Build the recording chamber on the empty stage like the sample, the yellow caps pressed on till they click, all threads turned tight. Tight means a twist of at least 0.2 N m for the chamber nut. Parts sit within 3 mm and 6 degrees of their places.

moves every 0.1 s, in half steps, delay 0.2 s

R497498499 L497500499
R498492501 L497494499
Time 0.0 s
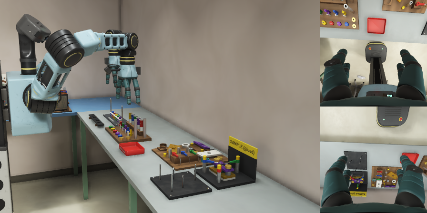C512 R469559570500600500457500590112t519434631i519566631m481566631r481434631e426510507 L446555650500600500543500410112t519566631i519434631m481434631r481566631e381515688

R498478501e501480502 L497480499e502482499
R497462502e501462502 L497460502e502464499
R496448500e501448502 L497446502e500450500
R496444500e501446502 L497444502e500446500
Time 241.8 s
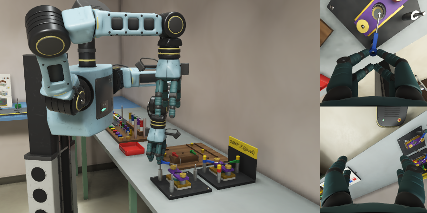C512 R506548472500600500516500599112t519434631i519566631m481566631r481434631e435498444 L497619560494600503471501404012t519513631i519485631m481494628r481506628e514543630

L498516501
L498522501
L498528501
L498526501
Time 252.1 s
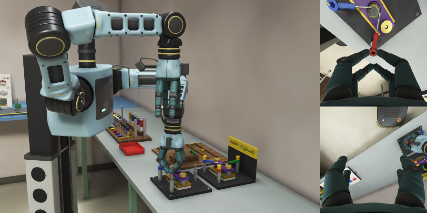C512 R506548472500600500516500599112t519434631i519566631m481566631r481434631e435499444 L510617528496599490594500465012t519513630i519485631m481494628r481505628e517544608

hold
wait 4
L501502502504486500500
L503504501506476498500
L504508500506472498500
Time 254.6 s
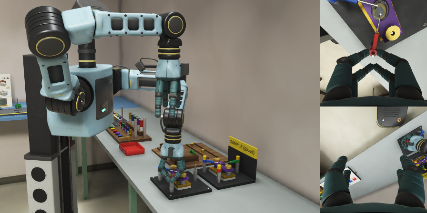C512 R506548472500600500516500599112t519434631i519566631m481566631r481434631e435498444 L511625529498600493598501480012t519513630i519485631m481494628r481505628e517548606

Lt500492497i500512495m500506497r500493497
Lt500497499i500504499m500502499r500498499
Lt500501500i500499500m500499500r500501500
Lt500503500i500497500m500497500r500503500
Lt500505500i500496500m500495500r500505500
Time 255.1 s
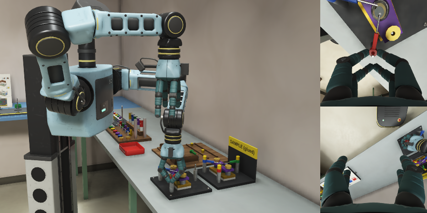C512 R506548472500600500516500599112t519434631i519566631m481566631r481434631e435498444 L511625529498600493598501480013t519513630i519484631m481493628r481506628e517548606

Lt500507500i500494499m500491501r500511501
Lt500505500i500496500m500490502r500511502
Li500499500m500491502r500510502
L497496502m500494502
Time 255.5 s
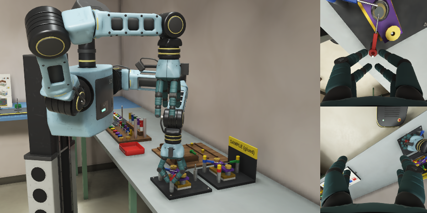C512 R506548472500600500516500599112t519434631i519566631m481566631r481434631e435498444 L511625529498600493598501480024t519519631i519479631m481487629r481512629e517548606

L498478504500504500500
L495460508500510500500m500498501r500502501
L489448524498534501500
L481450541497560502500
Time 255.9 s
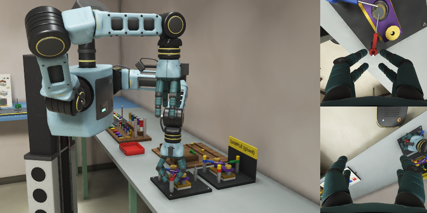C512 R506548472500600500516500599112t519434631i519566631m481566631r481434631e435499444 L511624529498600493598501479026t519521631i519479631m481480631r481520630e517547606

L476464556495584503500
L472480563495598503500
L472492568495604503500t500500501e495492558
L472496568495608503500
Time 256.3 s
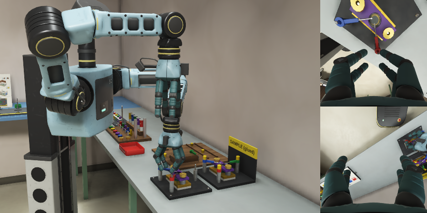C512 R506548472500600500516500599112t519434631i519566631m481566631r481434631e435499444 L508616535494600492585501447026t519521631i519479631m481479631r481521631e517544612

L472498568498608504500
L469498567499608506500
L469498567499606506500
L468496565500606507500
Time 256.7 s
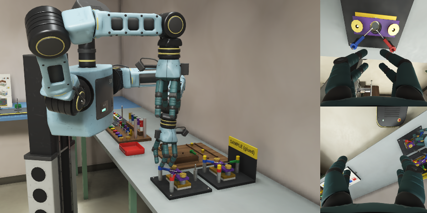C512 R506548472500600500516500599112t519434631i519566631m481566631r481434631e435498444 L504615546489599495538500408026t519521631i519479631m481479631r481521631e516543622

L471498562502598506500
L475502554502588506500
L482512538500562504500
L489522524501538502500
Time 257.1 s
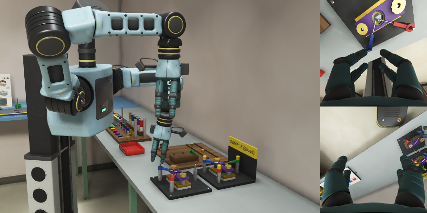C512 R506548472500600500516500599112t519434631i519566631m481566631r481434631e435498444 L499615557485599503480500402026t519521631i519479631m481479631r481521631e514543629

L495520510
hold
L498504501500502500500
hold
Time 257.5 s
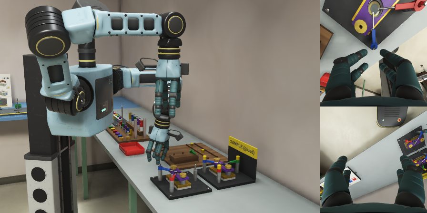C512 R506548472500600500516500599112t519434631i519566631m481566631r481434631e435498444 L497618561485599507459500409026t519521631i519479631m481479631r481521631e513544631

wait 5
L503484508500492500500
L511470517501482502500
L525474536501458502500e481482548
L541488557500436504500
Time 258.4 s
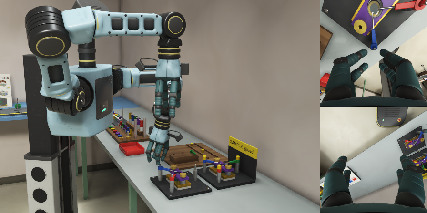C512 R506548472500600500516500599112t519434631i519566631m481566631r481434631e435498444 L497618561484599507459500409026t519521631i519479631m481479631r481521631e513544631

L552502574500416507500
L558508584500406507500
L561512587500400507500
L561512587500398507500
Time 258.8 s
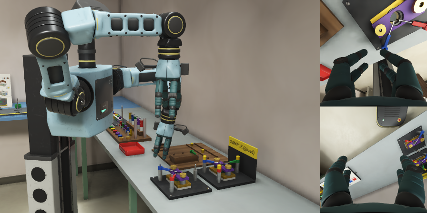C512 R506548472500600500516500599112t519434631i519566631m481566631r481434631e435499444 L503615568481598501489499401026t519521631i519479631m481479631r481521631e509543642

L561512587498398508500
L561512587497400507500e429506571
L561512587496400505500e428504563
L561512587496400505500
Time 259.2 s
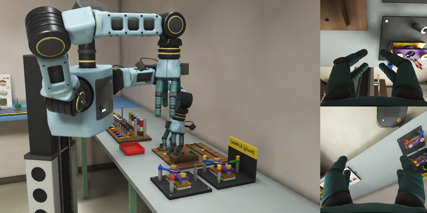C512 R506548472500600500516500599112t519434631i519566631m481566631r481434631e435499444 L513617582479597488546499411026t519521631i519479631m481479631r481521631e497545658

L561512587495398503500
L558512586495398503500
L558512586494400502500
L558512584496402500500
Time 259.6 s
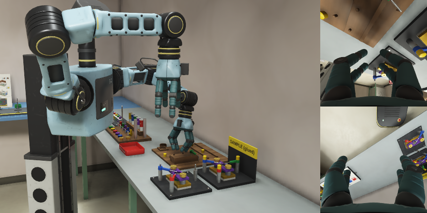C512 R506548472500600500516500599112t519434631i519566631m481566631r481434631e435498444 L524619597486596475587500452026t519521631i519479631m481479631r481521631e485546668

L554510577494410499500
L546508568494420499500
L535506551496438498500
L523504535499456498500
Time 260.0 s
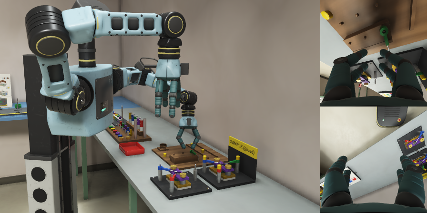C512 R506548472500600500516500599112t519434631i519566631m481566631r481434631e435498444 L534621611502595468600500507026t519521631i519479631m481479631r481521631e475547673

L512502519500476500500
hold
hold
hold
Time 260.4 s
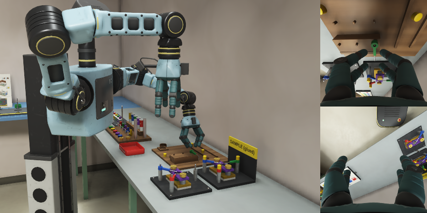C512 R506548472500600500516500599112t519434631i519566631m481566631r481434631e435498444 L540622618512594468593500536026t519521631i519479631m481479631r481521631e471547675

hold
hold
hold
L498498497
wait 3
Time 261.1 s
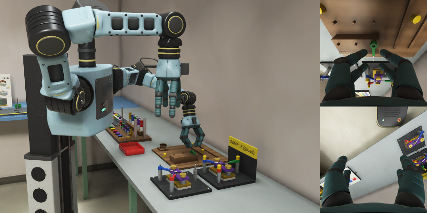C512 R506548472500600500516500599112t519434631i519566631m481566631r481434631e435498444 L540622618512594469593500537026t519521631i519479631m481479631r481521631e471547675

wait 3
L497510499499498498500
L497520499
L497526499499496498500
L498526501
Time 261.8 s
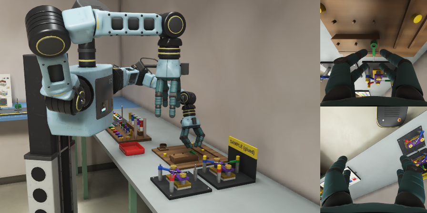C512 R506548472500600500516500599112t519434631i519566631m481566631r481434631e435498444 L540623618513594468593500537026t519521631i519479631m481479631r481521631e471548675

L500522500
L500518500
L499512498
L497506499
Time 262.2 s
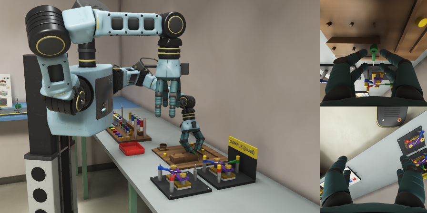C512 R506548472500600500516500599112t519434631i519566631m481566631r481434631e435498444 L540627618514594468592500539026t519521631i519479631m481479631r481521631e472548674

hold
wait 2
Lt500494500i500510501m500505500r500495500
hold
Lt500494499i500507500m500505500r500495500
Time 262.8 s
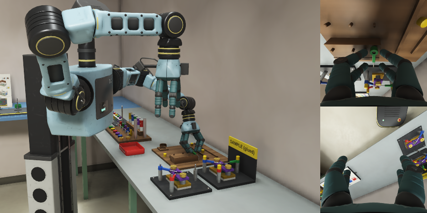C512 R506548472500600500516500599112t519434631i519566631m481566631r481434631e435498444 L540628618514594468592500539025t519521631i519480631m481479631r481521631e473548674

L500502500502500499500t500494500i500506500m500505500r500495500
Lt500499499i500502499m500505500r500495500
Lt500498499i500504498m500501499r500498499
Lt500495497i500511496m500506497r500494497
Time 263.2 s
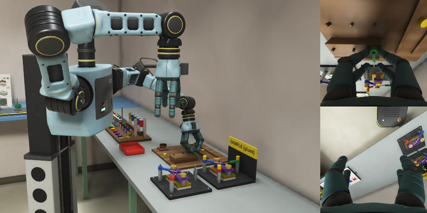C512 R506548472500600500516500599112t519434631i519566631m481566631r481434631e435498444 L540628618513594468592500539015t519516632i519485632m481485631r481516631e473548674

L498502501t500491497i500517494m500511495r500489495
Lt500489496i500519493m500514494r500486494
hold
L498498501t500489496r500493497
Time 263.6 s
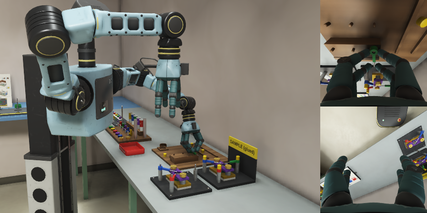C512 R506548472500600500516500599112t519434631i519566631m481566631r481434631e435498444 L540628618514594469592500539013t519515631i519486631m481490629r481510629e473548674

L498490501
L497480492500506500500
L495472477500518500500
L491470449500540500500
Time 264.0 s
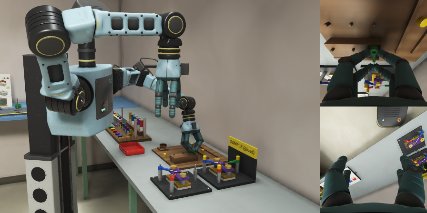C512 R506548472500600500516500599112t519434631i519566631m481566631r481434631e435498444 L540628618514594469592499539011t518514631i519487631m481494628r481506628e473548674

L488472415500564500500e561492473
L488470384498584501500e588490455
L487470368498596501500e603484441
L484468360498602501500
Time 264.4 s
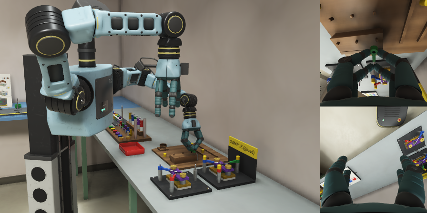C512 R506548472500600500516500599112t519434631i519566631m481566631r481434631e435498444 L539624611508594467598500521011t518514631i519487631m481494628r481506628e476548672

L483468359499604498500
L480468358497604499500
L481468355497604499500
L480470361498600501500
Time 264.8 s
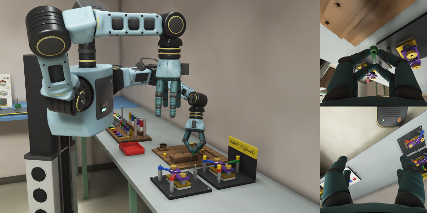C512 R506548472500600500516500599112t519434631i519566631m481566631r481434631e435498444 L537619588488594468594500465011t518514631i519487631m481494628r481506628e494546661

L481474370498594501500
L483486397500574500500
L489504431499550498500
L493514467499526498500
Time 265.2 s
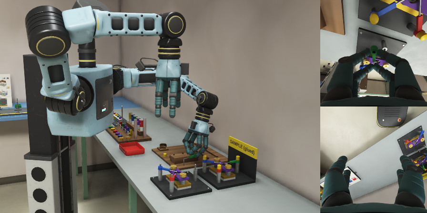C512 R506548472500600500516500599112t519434631i519566631m481566631r481434631e435498444 L533614565471594480558500419011t518514631i519487631m481494628r481506628e510545640

L497514488
hold
hold
hold
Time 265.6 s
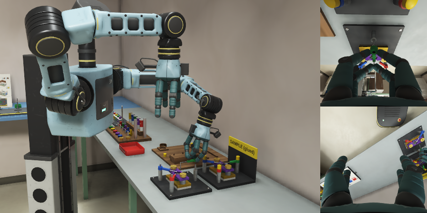C512 R506548472500600500516500599112t519434631i519566631m481566631r481434631e435498444 L532615556468594487538500408011t518514631i519487631m481494628r481506628e514547629

hold
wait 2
L499498506
hold
hold
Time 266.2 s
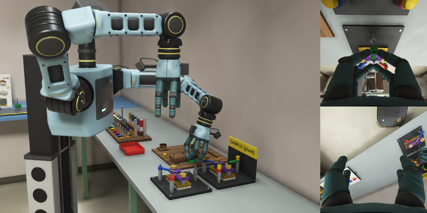C512 R506548472500600500516500599112t519434631i519566631m481566631r481434631e435498444 L532616556468594487538500408011t518514631i519487631m481494628r481506628e514547629

hold
L498500501
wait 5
L497504499502502503500
L494508499503504505500
L494508499503504505500
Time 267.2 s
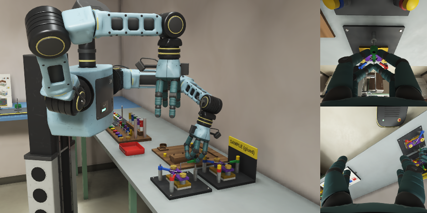C512 R506548472500600500516500599112t519434631i519566631m481566631r481434631e435498444 L532616557468594487539500408011t518514631i519487631m481494628r481506628e514547630

hold
hold
L498500501
hold
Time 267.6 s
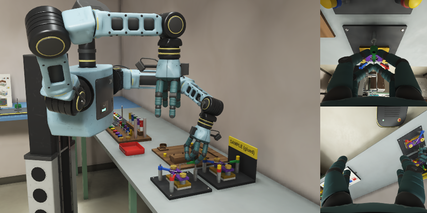C512 R506548472500600500516500599112t519434631i519566631m481566631r481434631e435498444 L532617556465593489537502407011t518514631i519487631m481494628r481506628e514548628

hold
L498504501502500499500
L498508501
L499512503
L499514503
L499522503
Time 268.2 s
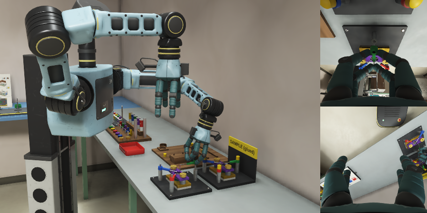C512 R506548472500600500516500599112t519434631i519566631m481566631r481434631e435498444 L532618556466593490537503407011t518514631i519487631m481494628r481506628e514548627

L498528501i500518492
L498528501
L498520501
L498512501
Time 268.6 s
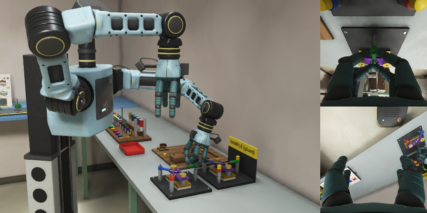C512 R506548472500600500516500599112t519434631i519566631m481566631r481434631e435498444 L532621557466593490537503407011t518514631i519487631m481494628r481506628e515550627

hold
hold
hold
Lt500492497i500514494m500505497r500495497
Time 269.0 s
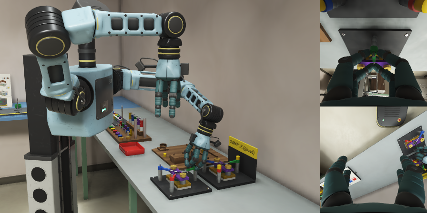C512 R506548472500600500516500599112t519434631i519566631m481566631r481434631e435498444 L532624557466593490537503407011t518514631i519487631m481494628r481506628e515551626

Lt500497499i500505498m500502499r500498499
Lt500501500i500499500m500499500r500501500
Lt500503500i500497500m500497500r500503500
Lt500505500i500495500m500495500r500505500
Lt500507500i500493500m500490502r500510502
Lt500505500m500490502r500510502
Lt500502500i500497499m500491502r500509502
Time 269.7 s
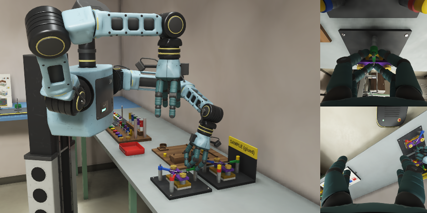C512 R506548472500600500516500599112t519434631i519566631m481566631r481434631e435498444 L532624557466593490537503407019t518518631i519483632m481490628r481510628e515551626

L498496501m500494502r500506502
L494478502500504500500
L485460503501510497500e500472504
L454454506500530493500
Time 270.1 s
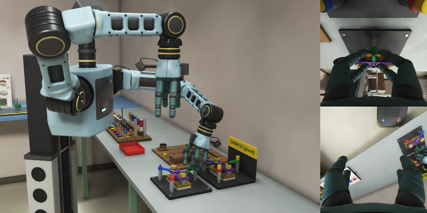C512 R506548472500600500516500599112t519434631i519566631m481566631r481434631e435498444 L532624557466593490537503407027t518521631i519479631m481481630r481519630e515551626

L420460509501552487500m500499500r500501500
L387478513501572483500
L369494515499584479500
L369506515495586482500
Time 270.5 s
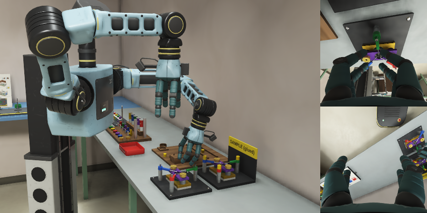C512 R506548472500600500516500599112t519434631i519566631m481566631r481434631e435498444 L524617557469595496519502402026t518521631i519479631m481480631r481520631e514546628

L381510515495578484500
L406508513495562489500
L433506510496544493500
L461502506498524497500
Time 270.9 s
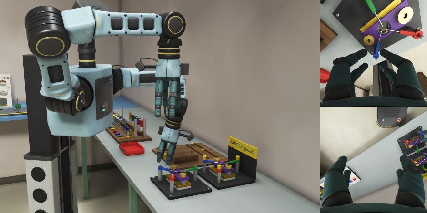C512 R506548472500600500516500599112t519434631i519566631m481566631r481434631e435498444 L504618560481598506472501404026t518521631i519479631m481479631r481521631e514543630

hold
hold
hold
hold
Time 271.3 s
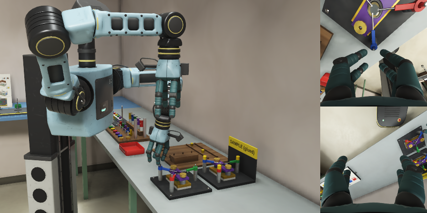C512 R506548472500600500516500599112t519434631i519566631m481566631r481434631e435498444 L497618561484598508459501409026t518521631i519479631m481479631r481521631e514543629

L498500501
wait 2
L498512501497502499500
L497524502
L497530502
L498528501
L498524501
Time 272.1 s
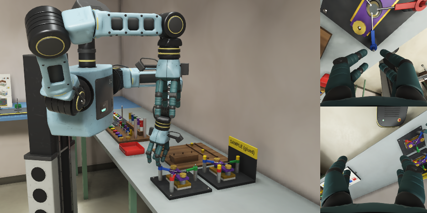C512 R506548472500600500516500599112t519434631i519566631m481566631r481434631e435498444 L497620561484598507458500409026t518521631i519479631m481479631r481521631e514544629

L498520501e502504492
L498512501
hold
hold
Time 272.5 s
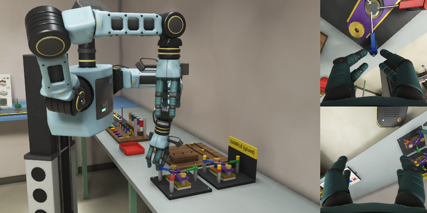C512 R506548472500600500516500599112t519434631i519566631m481566631r481434631e435498444 L497625561484598507458500409026t518521631i519479631m481479631r481521631e514546629

hold
Lt500489500i500510500m500510500r500490500
Lt500498499i500504499m500504499r500495499
Lt500497500i500503500m500504500r500496500
Lt500500501m500505500r500495500
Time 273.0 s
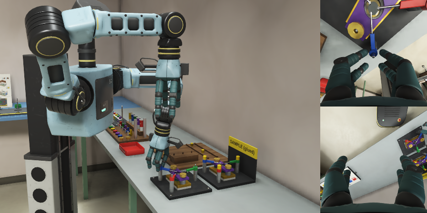C512 R506548472500600500516500599112t519434631i519566631m481566631r481434631e435498444 L497625560484599507458500409019t518517631i519482631m481482631r481518631e514546628

Lt500501501i500499501m500504501
Lm500504500
Lt500496499i500504499m500503499r500497499
Lt500492498i500509497m500507497r500493497
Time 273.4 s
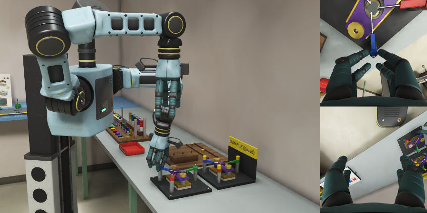C512 R506548472500600500516500599112t519434631i519566631m481566631r481434631e435498444 L497625560484599507458500409018t518517632i519482631m481487631r481512631e514546628

Lt500494500i500505500m500501500r500499500
Lt500499500i500502500m500501500r500499500
Lt500497499i500507498m500504499r500496499
Lt500493497i500513495m500509496r500490496
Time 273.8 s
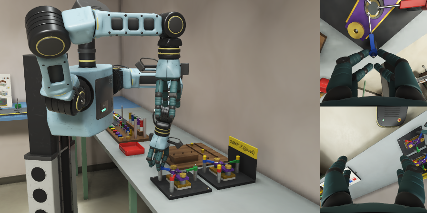C512 R506548472500600500516500599112t519434631i519566631m481566631r481434631e435498444 L497625560484599507458500409014t518514632i519484631m481491630r481508630e514546628

Lt500492496i500514494m500510495r500490495
Lt500491496i500514495m500510496r500490496
hold
hold
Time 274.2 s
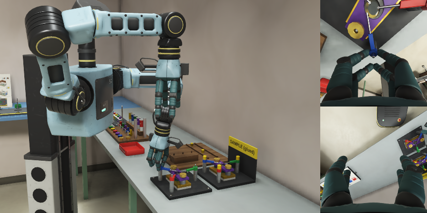C512 R506548472500600500516500599112t519434631i519566631m481566631r481434631e435498444 L497625560484599507458500409012t518514631i519485631m481494629r481506629e514546628

L499500503500508500500t500492497
L500500504500514500500
L500500504500518500500
L500500504500516500500
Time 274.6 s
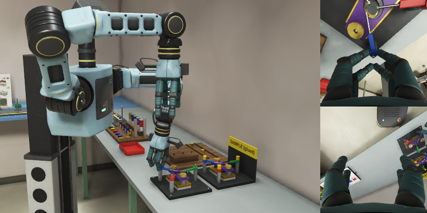C512 R506548472500600500516500599112t519434631i519566631m481566631r481434631e435498444 L497625561484599507456500410012t518514630i519485631m481494629r481506629e514546628

L499500503500512500500
hold
hold
hold
